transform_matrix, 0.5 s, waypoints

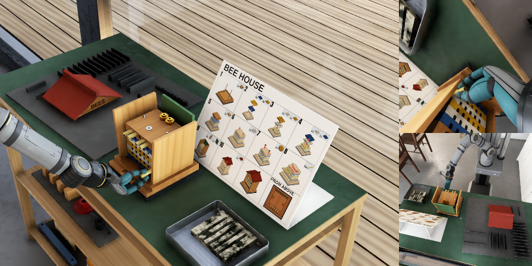R 570 -310 76, 100 2 0, 0 0 -100, 3, tips 13 31 105, 20 48 106, 6 46 106. Base. Camera -80 -1334 1131, 51 61 -60, 78 -63 1
matrix: 0.019 0.004 1.000 0.570 -1.000 0.000 0.019 -0.310 0.000 -1.000 0.004 0.076; gripper: 0.003; thumb: 0.013 0.031 0.105; index: 0.020 0.048 0.106; middle: 0.006 0.046 0.106
base: 0.000 0.000 0.000

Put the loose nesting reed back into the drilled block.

matrix: 0.019 0.004 1.000 0.516 -1.000 0.000 0.019 -0.314 0.001 -1.000 0.004 0.113; gripper: 0.000; thumb: 0.013 0.039 0.103; index: 0.019 0.045 0.104; middle: 0.005 0.042 0.104
